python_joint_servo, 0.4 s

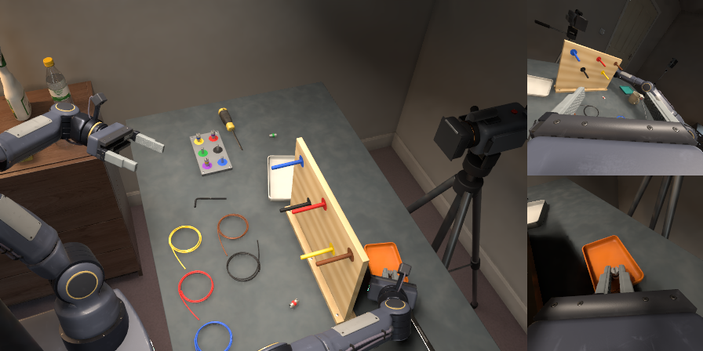R joints -5 79 -8 27 45 46 101, 803 -8 25, 50 68 -54, 81 -59 0, 13. L joints 16 -24 -38 113 55 90 94, 285 335 328, 70 -70 -12, -62 -69 39, 110. Torso joints 465. Base. Camera 244 -472 1123, 26 61 -75, 93 -37 2
right.servo_j([-0.085, 1.386, -0.133, 0.465, 0.793, 0.810, 1.770])
right.gripper.move(0.013)
left.servo_j([0.272, -0.419, -0.667, 1.979, 0.953, 1.571, 1.636])
left.gripper.move(0.110)
torso.move(0.465)
base.move(0.000, 0.000, 0.000)

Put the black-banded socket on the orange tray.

right.servo_j([-0.085, 1.388, -0.135, 0.464, 0.791, 0.811, 1.771])
right.gripper.move(0.034)
left.servo_j([0.272, -0.419, -0.667, 1.978, 0.953, 1.571, 1.637])
